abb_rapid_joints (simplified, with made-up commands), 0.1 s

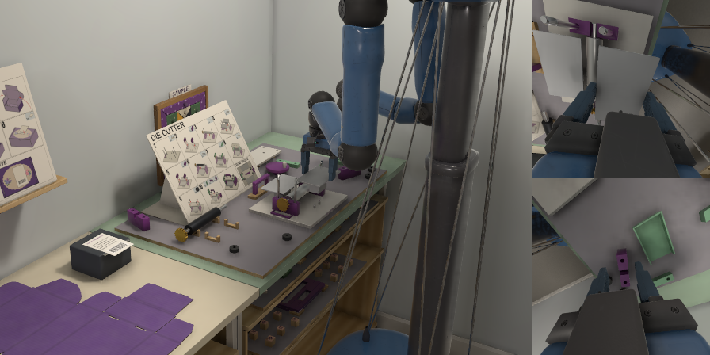R joints 13 -16 112 1 -97 -84, 325 -270 108, -2 2 -100, 95 -32 -3, 46. L joints -46 -10 113 0 -102 -46, 285 5 142, 0 -1 -100, -100 2 0, 83. Torso joints 831. Base. Camera -625 1845 1001, 47 -79 -39, -86 -52 1
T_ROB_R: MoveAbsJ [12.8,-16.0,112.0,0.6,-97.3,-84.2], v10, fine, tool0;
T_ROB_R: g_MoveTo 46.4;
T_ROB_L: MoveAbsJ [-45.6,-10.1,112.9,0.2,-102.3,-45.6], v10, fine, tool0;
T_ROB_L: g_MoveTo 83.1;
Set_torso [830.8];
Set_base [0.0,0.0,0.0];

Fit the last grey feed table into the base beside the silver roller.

T_ROB_R: MoveAbsJ [18.3,-16.7,110.1,0.0,-93.7,-87.4], v300, fine, tool0;
T_ROB_L: MoveAbsJ [-45.7,-9.7,106.6,0.2,-96.8,-44.5], v300, fine, tool0;
T_ROB_L: g_MoveTo 73.2;
Set_base [0.0,0.1,0.0];
